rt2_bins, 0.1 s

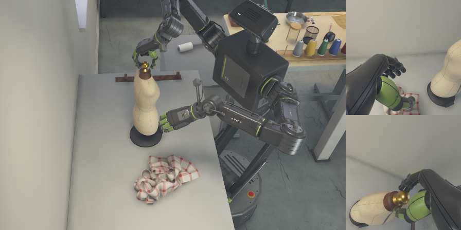R 442 -192 463, 0 0 -100, 71 -70 0, 38, tips 14 20 124, 24 73 126, 6 73 125, -10 40 60, -22 40 55. L 465 33 355, -11 -51 -85, -97 23 -1, 59, tips 15 -9 124, 21 -84 126, 4 -84 126, -13 -84 121, -28 -86 109. Base. Camera 1084 831 1509, -41 -52 -75, -82 58 4

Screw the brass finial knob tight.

0 128 128 128 128 126 170 150 128 128 128 128 128 128 128 128 128 128 129 128 128 128 130 128 128 128 128 128 128 97 128 128 128 128 128 128 128 128 128 128 128 128 128 128 128 128 128 128
